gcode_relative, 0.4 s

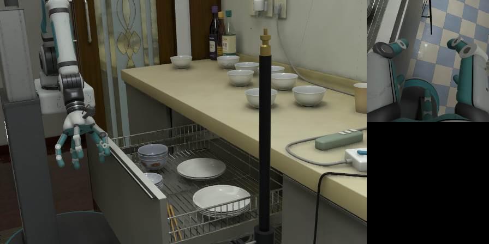R 39 -453 184, -2 -55 -83, -79 52 -33, 131, tips 0 -73 147, 70 -22 147, 43 59 147, -43 59 147, -67 -20 148. Base. Camera -205 -1786 695, 38 88 -30, 91 -41 -5

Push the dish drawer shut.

G91 G1 X44.4 Y-0.1 Z-29.0 A-2.4 B0.0 C5.8 S131.2
M100 (little) -1.1 -1.2 -1.1
